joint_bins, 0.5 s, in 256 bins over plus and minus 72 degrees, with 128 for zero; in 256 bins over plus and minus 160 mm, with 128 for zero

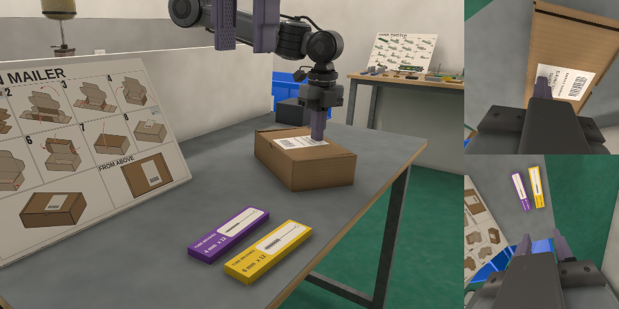R joints 96 45 -117 108 -67 -3 79, 444 -249 1077, 0 0 -100, 95 -30 0, 46. L joints 5 1 -3 76 -5 -82 -43, 455 224 836, 0 0 -100, -77 -64 0, 0. Torso joints 620. Base. Camera 605 -662 1099, -37 87 -34, 92 39 1

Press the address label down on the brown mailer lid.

128 128 128 128 128 128 128 124 128 128 129 130 127 125 128 0 128 128 128 128
